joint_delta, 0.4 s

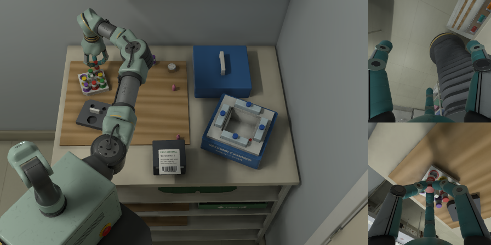R joints 100 68 -114 64 -107 89 1, 491 -604 929, 6 -1 -100, -85 53 -6, 13, tips 0 -14 146, 12 7 146, -13 8 146. L joints 106 22 -89 104 -112 114 -46, 448 55 1086, 0 0 -100, 0 -100 0, 142, tips 0 82 147, 71 -41 147, -71 -41 147. Torso joints 380. Base. Camera -466 174 2362, 29 -45 -84, -80 -59 4

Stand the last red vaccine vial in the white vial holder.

R491509501513505490474487t500509496i490494495m511493494 B500500500
